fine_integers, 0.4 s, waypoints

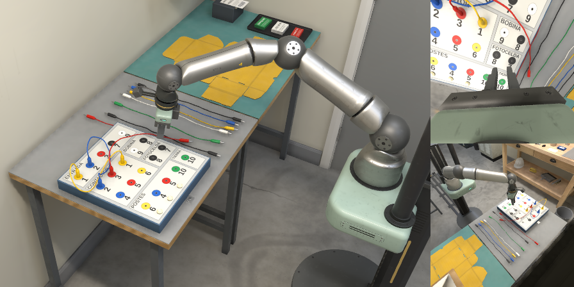R 687 237 145, 15 -1 -99, 43 -90 7, 20. Camera 0 1363 1284, 30 -68 -67, -89 -45 6
68668,23675,14487,30113,6983,2285,1997

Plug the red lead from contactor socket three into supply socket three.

67567,13002,11608,27473,9505,-3995,1997
